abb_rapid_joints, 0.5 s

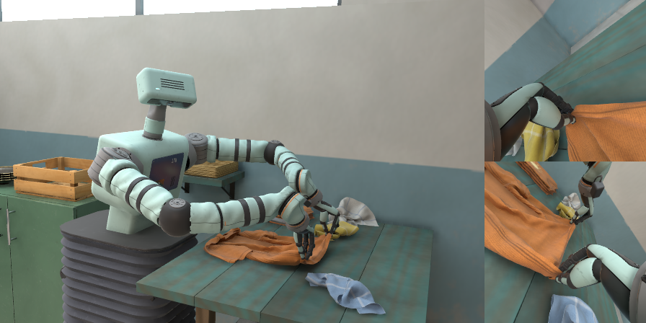R joints 78 37 -52 73 109 -71 -12, 618 -37 857, 3 4 -100, 29 96 5, 0, tips 13 35 104, 18 46 105, 3 39 106. L joints 90 53 -79 92 78 -97 125, 637 198 857, 4 2 -100, -86 -51 -4, 0, tips 12 -32 105, 18 -41 105, 4 -40 105. Torso joints 172. Base. Camera 943 -1232 1324, -40 90 -16, 91 41 3
T_ROB_R: MoveAbsJ [78.1,37.3,-52.4,72.5,109.0,-71.4,-11.9], vmax, fine, tool0;
T_ROB_R: g_MoveTo 0.0;
T_ROB_R: Set_thumb [12.7,35.1,104.4];
T_ROB_R: Set_index [18.4,45.9,104.7];
T_ROB_R: Set_middle [2.7,39.2,105.7];
T_ROB_L: MoveAbsJ [89.5,53.0,-78.9,92.1,78.1,-97.3,125.5], vmax, fine, tool0;
T_ROB_L: g_MoveTo 0.0;
T_ROB_L: Set_thumb [12.2,-31.7,104.6];
T_ROB_L: Set_index [18.5,-41.4,105.3];
T_ROB_L: Set_middle [4.0,-40.4,104.6];
Set_torso [171.7];
Set_base [0.0,0.0,0.0];

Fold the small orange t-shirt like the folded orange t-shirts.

T_ROB_R: MoveAbsJ [80.6,44.4,-51.3,82.8,107.0,-69.9,3.0], vmax, fine, tool0;
T_ROB_R: Set_thumb [18.3,72.0,79.7];
T_ROB_R: Set_index [15.5,22.9,91.8];
T_ROB_R: Set_middle [5.6,24.8,96.3];
T_ROB_L: MoveAbsJ [94.2,60.3,-77.3,100.3,80.7,-97.3,120.0], vmax, fine, tool0;
T_ROB_L: Set_thumb [19.0,-70.5,80.1];
T_ROB_L: Set_index [13.6,-14.3,88.3];
T_ROB_L: Set_middle [4.3,-28.4,96.6];
Set_base [-0.2,-0.1,0.0];
